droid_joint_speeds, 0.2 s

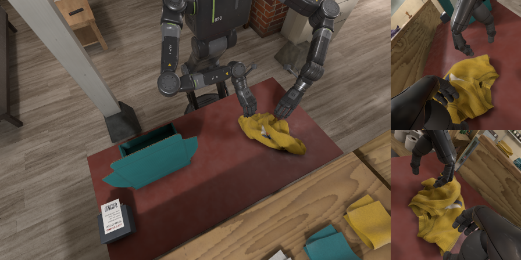R joints 56 31 -87 116 22 -81 79, 402 -43 94, -1 0 -100, 99 15 -1, 47, tips 16 16 124, 21 78 125, 4 78 126, -13 78 122, -28 80 109. L joints 66 40 -87 87 91 -44 -31, 485 107 89, -1 0 -100, -34 94 0, 47, tips 15 -16 124, 21 -78 126, 4 -78 125, -12 -78 121, -28 -80 109. Torso joints 383. Base. Camera 826 -492 932, -45 17 -88, 44 90 -5

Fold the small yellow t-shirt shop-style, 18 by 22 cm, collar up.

[-0.17, -0.14, -0.14, -0.29, -0.28, 0.15, 0.13, 0.51, 0.000, 0.000, 0.000, 0.000, 0.000, 0.000, 0.000, 0.000, 0.000, 0.000, 0.000, 0.000, 0.000, 0.000, 0.000, -0.19, -0.12, -0.02, -0.21, -0.04, 0.15, -0.15, 0.51, 0.000, 0.000, 0.000, 0.000, 0.000, 0.000, 0.000, 0.000, 0.000, 0.000, 0.000, 0.000, 0.000, 0.000, 0.000, 0.003, 0.000, 0.000, 0.00]
